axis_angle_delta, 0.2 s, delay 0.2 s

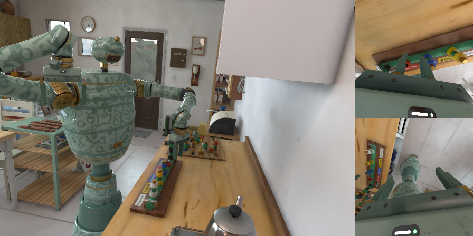R 252 -332 442, 0 0 -100, -50 -87 0, 110. L 443 133 146, 0 0 -100, -8 -100 0, 33. Base. Camera 999 -735 619, -53 80 -26, 82 57 8

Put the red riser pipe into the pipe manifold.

right position: 0.0 0.0 0.0; rotation: -0.99 -0.09 0.05 0.1
left position: -0.4 10.1 -0.4; rotation: 0.23 0.22 -0.95 1.5
base: 0.0 0.0 0.0
